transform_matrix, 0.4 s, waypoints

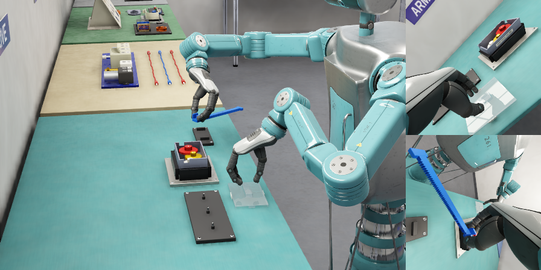R 516 -183 114, 38 26 -89, -57 82 0, 17, tips 15 31 124, 21 62 126, 4 63 125. L 432 149 50, 0 0 -100, -100 3 0, 28, tips 15 -25 125, 21 -68 125, 4 -69 125. Base. Camera 740 1701 738, -12 -93 -34, -99 13 -1
right matrix: -0.731 -0.567 0.381 0.516 -0.503 0.824 0.260 -0.183 -0.461 -0.001 -0.887 0.114; gripper: 0.017; thumb: 0.015 0.031 0.124; index: 0.021 0.062 0.126; middle: 0.004 0.063 0.125
left matrix: -0.033 -0.999 0.001 0.432 -0.999 0.033 0.001 0.149 -0.001 -0.001 -1.000 0.050; gripper: 0.028; thumb: 0.015 -0.025 0.125; index: 0.021 -0.068 0.125; middle: 0.004 -0.069 0.125
base: 0.000 0.000 0.000

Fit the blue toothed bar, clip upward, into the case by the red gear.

right matrix: -0.884 -0.093 0.458 0.530 -0.081 0.996 0.045 -0.167 -0.461 0.003 -0.888 0.113; gripper: 0.002; thumb: 0.017 0.052 0.118; index: 0.020 0.048 0.121; middle: 0.004 0.057 0.123
left matrix: -0.033 -0.999 0.002 0.432 -0.999 0.033 0.001 0.149 -0.002 -0.002 -1.000 0.050; middle: 0.004 -0.068 0.125
